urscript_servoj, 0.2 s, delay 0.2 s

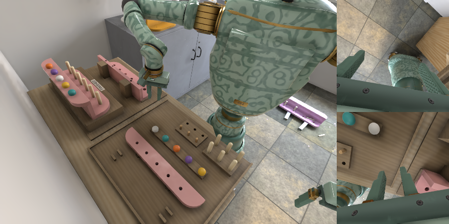R joints 113 85 -119 136 112 -98 70, 310 -347 133, 0 -1 -100, 20 -98 1, 30. L joints 76 49 -74 95 114 -112 81, 498 278 111, 0 0 -100, 0 -100 0, 110. Torso joints 368. Base. Camera 797 -83 638, -63 -25 -74, -42 91 5
servoj([1.9756, 1.4776, -2.0780, 2.3751, 1.9609, -1.7024, 1.2168]) # right
rq_move(186) # right
servoj([1.3234, 0.8515, -1.2995, 1.6547, 1.9826, -1.9492, 1.4055]) # left
rq_move(0) # left
set_torso([0.368])
set_base([0.000, 0.000, 0.0000])

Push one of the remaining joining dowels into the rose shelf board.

servoj([2.0084, 1.1758, -2.1384, 2.3778, 1.9305, -1.5503, 1.7418]) # right
servoj([1.3243, 0.8520, -1.2990, 1.6548, 1.9844, -1.9497, 1.4053]) # left
set_base([0.000, 0.000, 0.0001])
